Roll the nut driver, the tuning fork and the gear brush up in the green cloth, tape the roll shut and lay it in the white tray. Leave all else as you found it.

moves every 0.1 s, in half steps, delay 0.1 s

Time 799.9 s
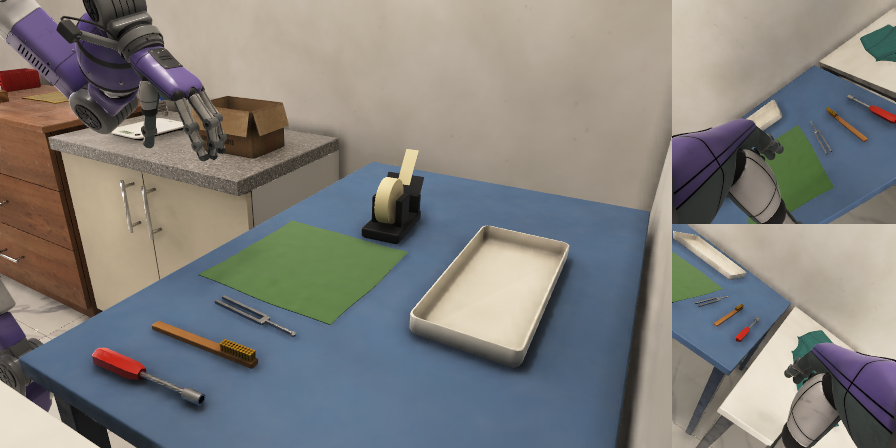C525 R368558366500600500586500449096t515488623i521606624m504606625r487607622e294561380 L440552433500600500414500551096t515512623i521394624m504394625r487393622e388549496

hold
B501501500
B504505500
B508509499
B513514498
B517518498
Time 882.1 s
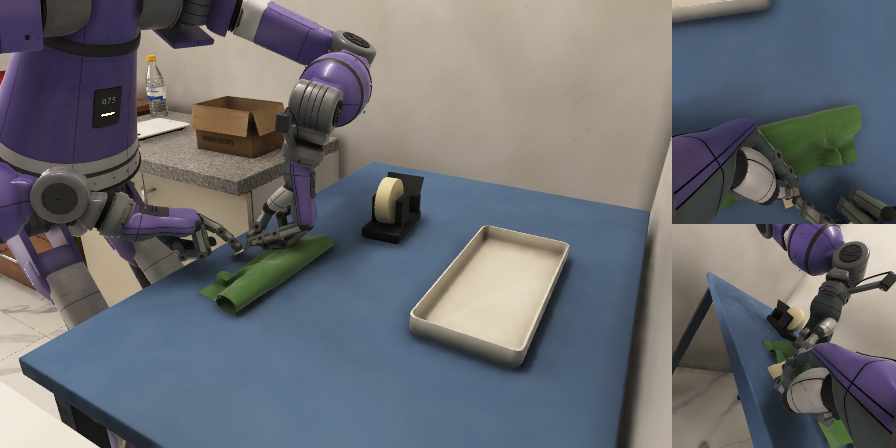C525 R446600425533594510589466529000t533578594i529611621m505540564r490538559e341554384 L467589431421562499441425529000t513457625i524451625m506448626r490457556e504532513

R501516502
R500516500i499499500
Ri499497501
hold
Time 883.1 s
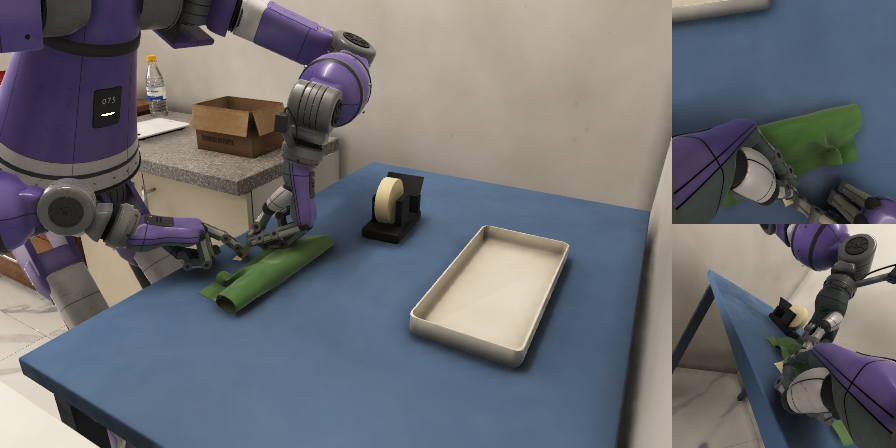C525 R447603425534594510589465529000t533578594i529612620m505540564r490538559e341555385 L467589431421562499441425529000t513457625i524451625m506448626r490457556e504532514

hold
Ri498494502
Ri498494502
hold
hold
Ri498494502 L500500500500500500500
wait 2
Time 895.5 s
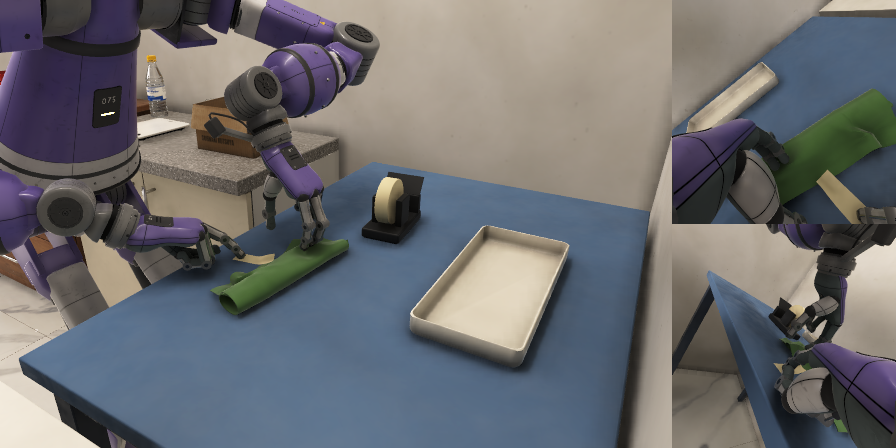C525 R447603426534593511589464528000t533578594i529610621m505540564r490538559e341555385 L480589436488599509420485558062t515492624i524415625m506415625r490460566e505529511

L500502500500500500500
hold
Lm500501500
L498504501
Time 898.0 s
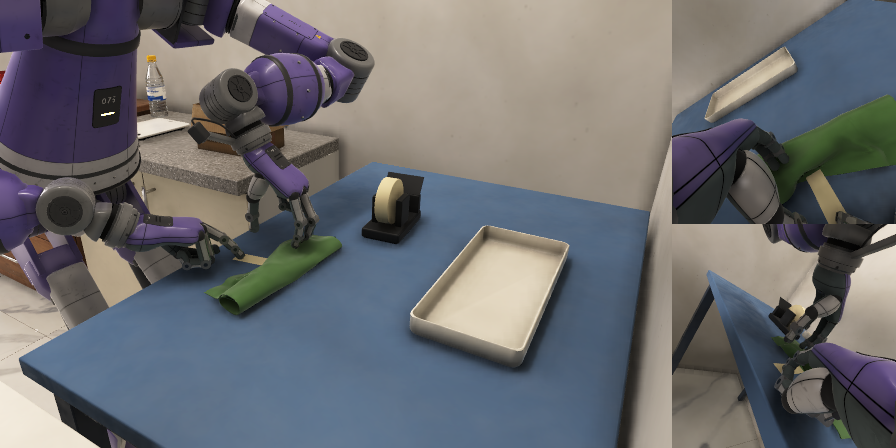C525 R447602425533594511589465528000t533578594i527608622m505540564r490538559e341555385 L475589437487599506408486537062t515492624i524414625m506415625r490460566e502535504

R508474498i501501499 L515504501499524503500
R517482493i502503499 L513502502498522501500m500499501
R525494488 L511500501500516500500
R532500483i501502499 L506500498500508500500
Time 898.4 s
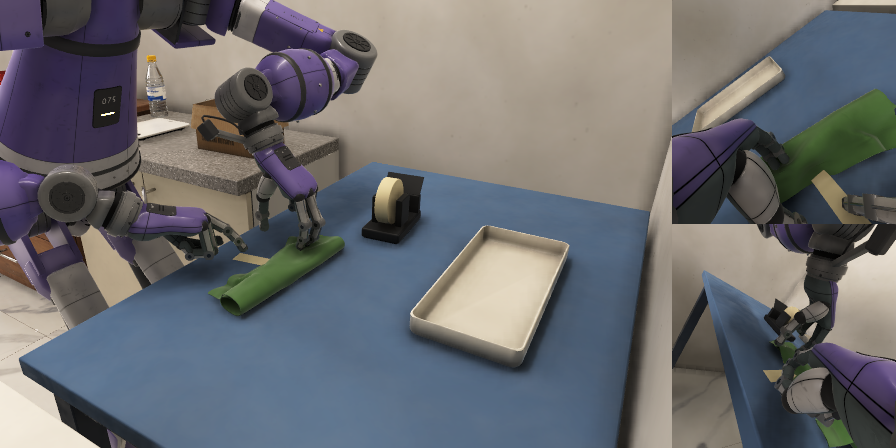C525 R449598424533594510590466528000t533578594i528609622m505540564r490538559e343555384 L478589437488599507415486551063t515492624i524415625m506414626r490460566e504532509

R534498483 L504500499500504500500m500501500
R532498483
R527500485 Lm500501499
R516508491
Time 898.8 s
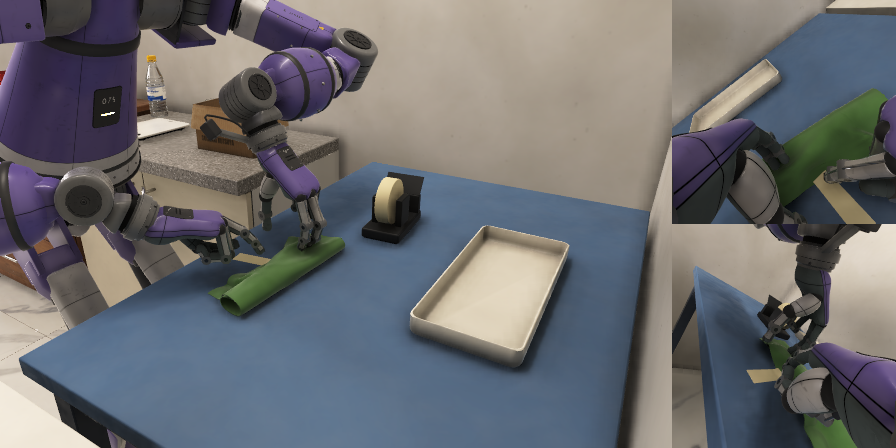C525 R456598420533594510590466528000t533578594i529610621m505540564r490538559e349557381 L478589437488599508417486554062t515492624i524415625m506414626r490460566e504531510

R505518496
R500520500
R500518500
R500516500
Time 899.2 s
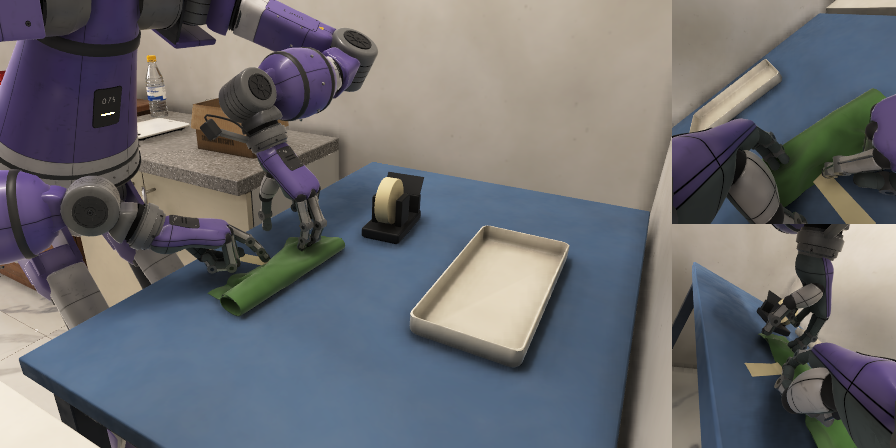C525 R457601420532594510590466528000t533578594i529610621m505540564r490538559e351558381 L478589437488599508417486554062t515492624i524415625m506415625r490460566e504531510

R500512500
hold
hold
R500496500i500499501
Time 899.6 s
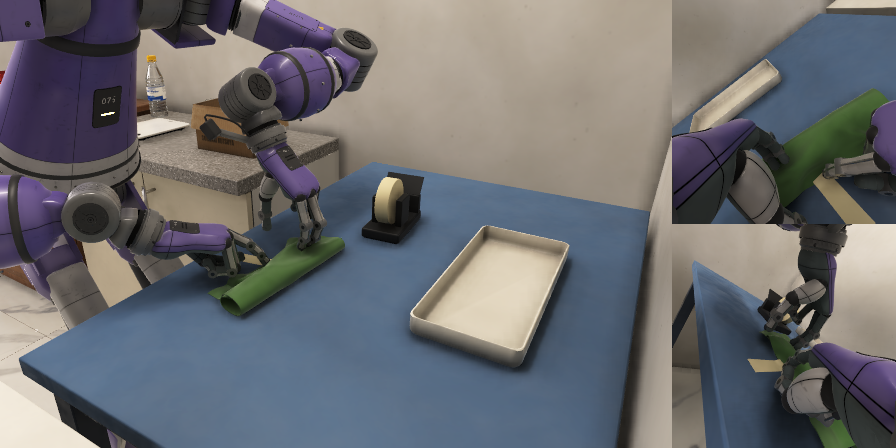C525 R457603419533594510590465528000t533578594i529610621m505540564r490538559e351558381 L478589437488599508417486554062t515492624i524415625m506415625r490460566e504531510

R501486502
R504484505
R507488510
R508496512
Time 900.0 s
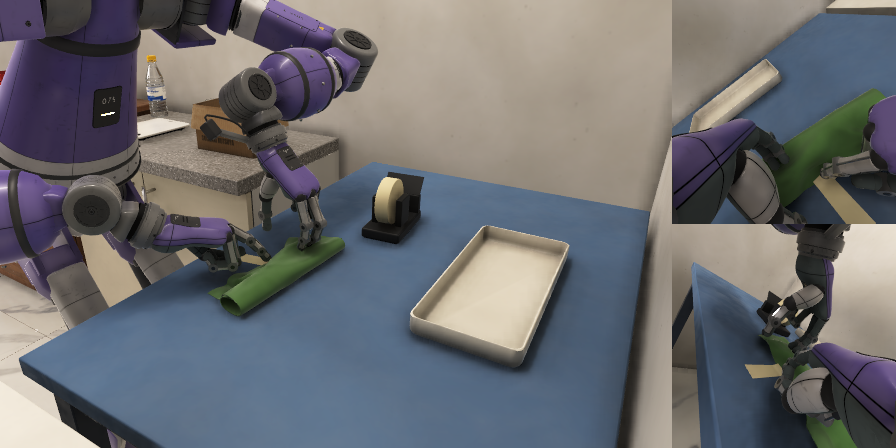C525 R458600420533594510590466528000t533578594i529610622m505540564r490538559e351558381 L478589437488599508417486554062t515492624i524415625m506415625r490460566e504531510

R506504511
R502510506
R501514502
R500514500
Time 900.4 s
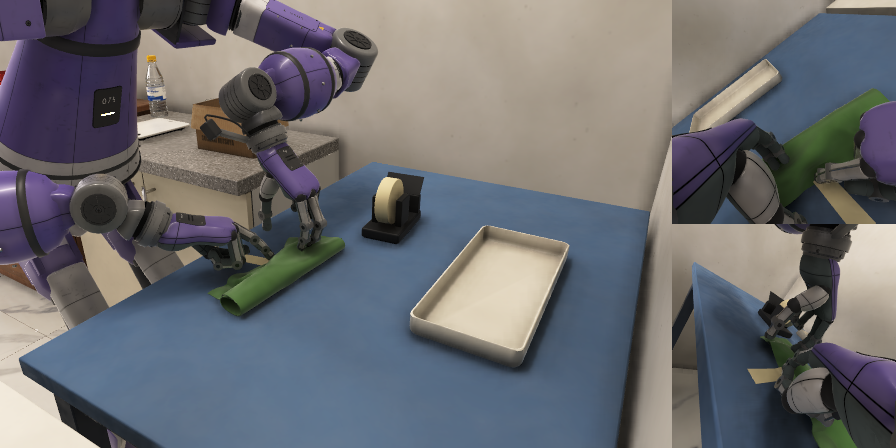C525 R459601422533594510590466528000t533578594i529609622m505540564r490538559e352560383 L478589437488599508417486554062t515492624i524415625m506415625r490460566e504531510

R500512500
hold
R500506500
R500496500i501499500
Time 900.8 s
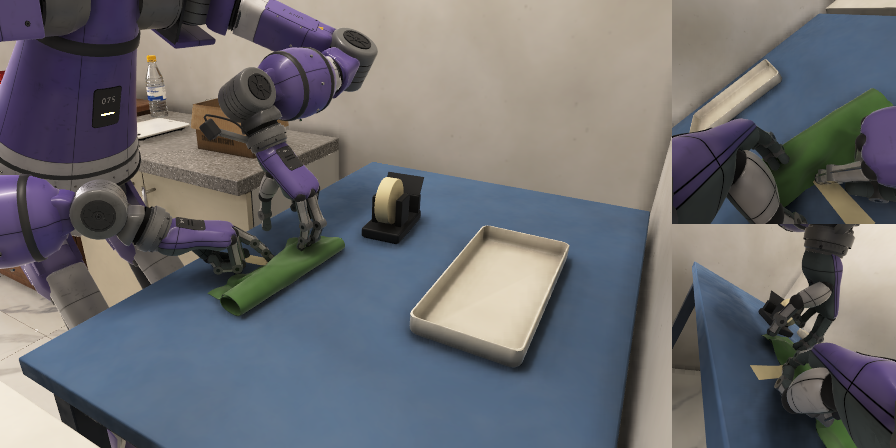C525 R459603422533594510589465528000t533578594i528611621m505540564r490538559e352560383 L478589437488599508417486554062t515492624i524415625m506415625r490460566e504531510

R500486500
R494472496
R487460485
R477452467499500503500
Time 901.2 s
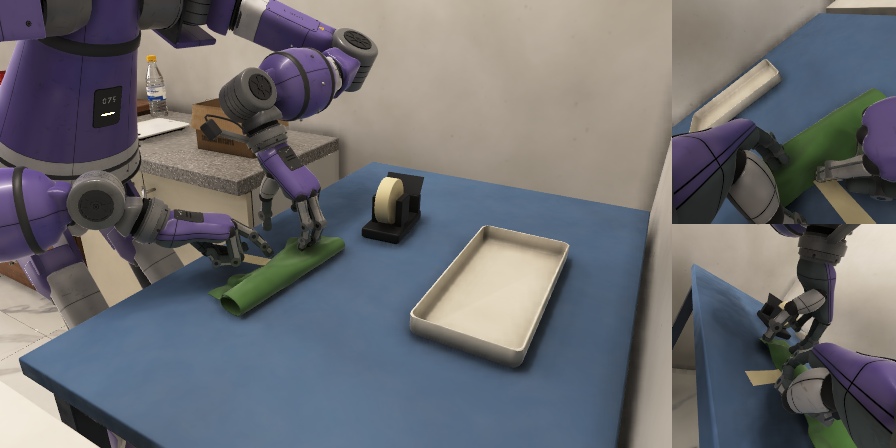C525 R458598421533594510590466528000t533578594i529609621m505540564r490538559e352559382 L478589437488599508417486554062t515492624i524415625m506415625r490460566e504531510

R470446451500502506500
R468454433499504509500
R466464421497504511500
R466470414495504512500
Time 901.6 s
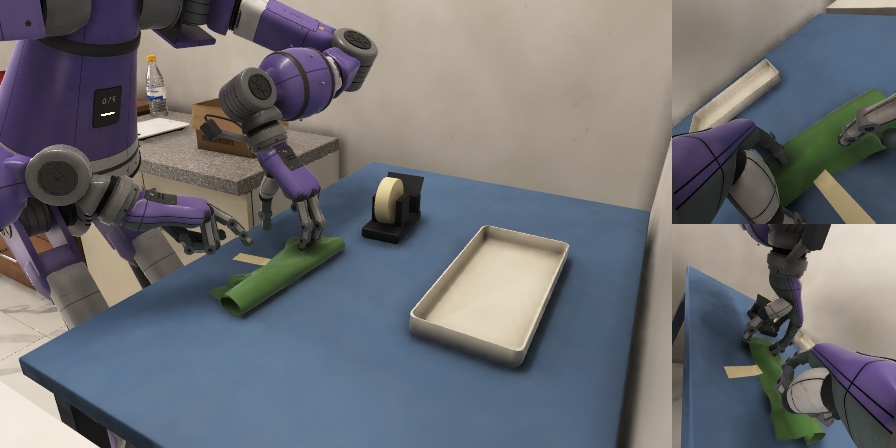C525 R452588409528596508592470526000t533578594i529610621m505540564r490538559e347548372 L478589437488599508417486554062t515492624i524415625m506415625r490460566e504531510

R468472414495506512500
R469472417497506511500
R472476425497504511500
R477482442499502509500
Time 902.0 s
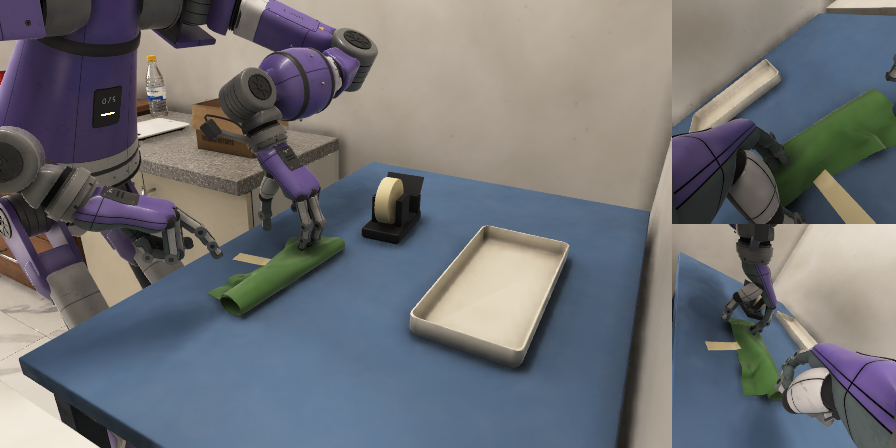C525 R444582391520598505595479524000t533578594i529610621m505540564r490538559e343525361 L478589437488599508417486554062t515492624i524415625m506415625r490460566e504531510

R485488461497502505500
R493494479499502503500
R498498494
hold
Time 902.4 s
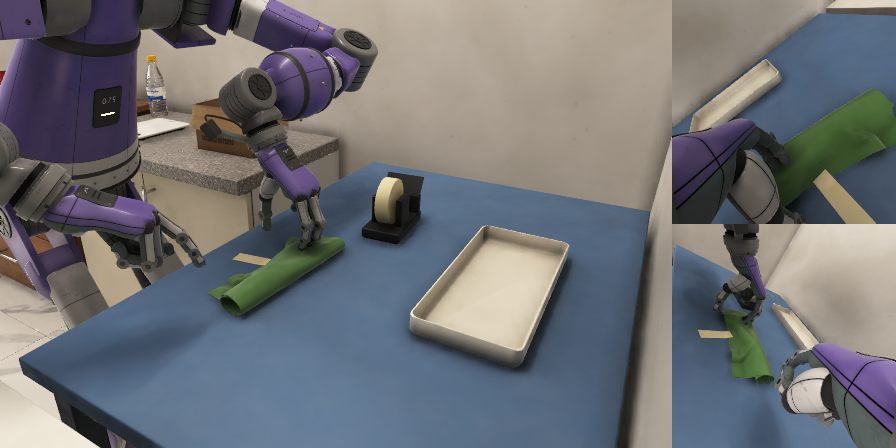C525 R441580384517599504596483522000t533578594i529609621m505540564r490538559e343511358 L478589437488599508417486554062t515492624i524415625m506415625r490460566e504531510

hold
L505490488499500498500
L509480474497500497500e506488479
L510484459493502492500e504492465
L510496446492504488500e499502456
